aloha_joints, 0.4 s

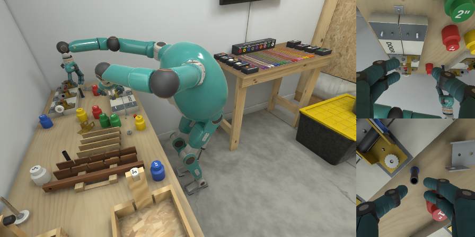R joints 117 60 -84 46 -78 95 -39, 656 -360 965, 0 0 -100, -64 -77 -1, 24, tips 0 -21 146, 12 20 147, -12 20 147. L joints 121 80 -83 115 -47 49 51, 456 55 1030, 1 -71 -71, 100 0 1, 48, tips 0 33 145, 12 -32 147, -12 -32 147. Torso joints 401. Base. Camera 434 991 1443, -27 -77 -57, -92 38 -7
[2.114, 1.396, -1.449, 2.013, -0.821, 0.852, 0.882, 0.38, 0.000, 0.033, 0.145, 0.012, -0.032, 0.147, -0.012, -0.032, 0.147, 2.039, 1.052, -1.469, 0.796, -1.365, 1.650, -0.684, 0.19, 0.000, -0.021, 0.146, 0.012, 0.020, 0.147, -0.012, 0.020, 0.147, 0.401, 0.000, 0.000, 0.000]

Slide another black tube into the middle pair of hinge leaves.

[2.111, 1.394, -1.448, 2.010, -0.817, 0.852, 0.880, 0.38, 0.000, 0.033, 0.145, 0.012, -0.032, 0.147, -0.012, -0.031, 0.147, 2.039, 1.028, -1.470, 0.756, -1.367, 1.651, -0.700, 0.18, 0.000, -0.021, 0.146, 0.012, 0.020, 0.147, -0.012, 0.020, 0.147, 0.401, 0.000, 0.000, 0.000]
